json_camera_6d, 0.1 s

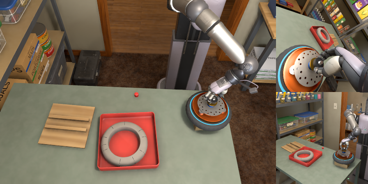R 330 31 979, 0 58 81, -97 21 -15, 27, tips 11 19 104, 21 59 105, 5 59 105, -8 34 49. Base. Camera 984, 0 -58 -81
{"arm": {"position": [0.330, 0.031, 0.979], "rotation": [0.254, 0.786, -0.564, -0.967, 0.208, -0.146], "gripper": 0.027, "thumb": [0.011, 0.019, 0.104], "index": [0.021, 0.059, 0.105], "middle": [0.005, 0.059, 0.105], "ring": [-0.008, 0.034, 0.049]}, "base": [0.000, 0.000, 0.000]}

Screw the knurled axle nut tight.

{"arm": {"position": [0.329, 0.031, 0.978], "rotation": [0.288, 0.779, -0.557, -0.958, 0.236, -0.165], "gripper": 0.030, "thumb": [0.012, 0.017, 0.104], "index": [0.021, 0.061, 0.105], "middle": [0.006, 0.061, 0.105], "ring": [-0.008, 0.034, 0.051]}, "base": [0.000, 0.000, 0.000]}
